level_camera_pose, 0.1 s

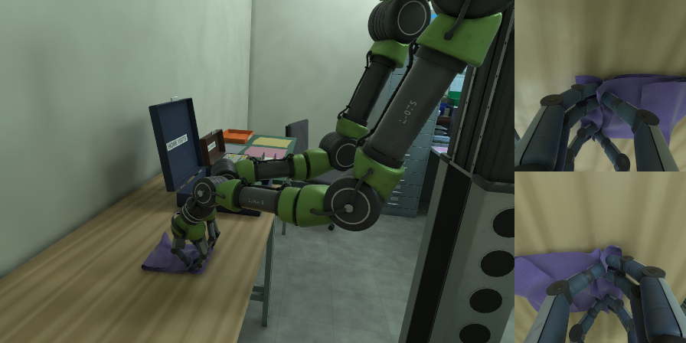R -145 517 840, 1 100 -10, 99 -3 -15, 0, tips 0 -3 143, 12 16 145, -12 8 147. L -156 518 759, 4 99 9, -99 3 15, 1, tips 0 10 144, 12 -11 145, -12 -6 145. Base. Camera 1356, 1 31 95, 100 -5 0
R464629460501600490599497485000t500500500i500500500m500500500 L461630440504599509401503515001t500500500i500500500m500500500 B500500500

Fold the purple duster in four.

R464630460501600491599497485000t500524482i500483492m500475486 L461631440504599509401503515000t500474484i500520490m500522489
